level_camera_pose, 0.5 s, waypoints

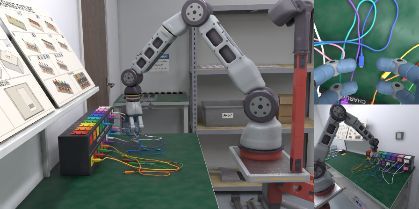R -110 396 1540, -1 100 0, 30 0 -95, 26, tips 18 -21 131, 18 21 131, -18 21 130, -18 -21 131. Base. Camera 476, 0 17 99, 100 2 0
R472599635499600500530500405026t500500500i500500500m500500500r500500500 B500500500

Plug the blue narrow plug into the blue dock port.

R470615629499600500524500403017t500501500i500497500m500498500r500502500
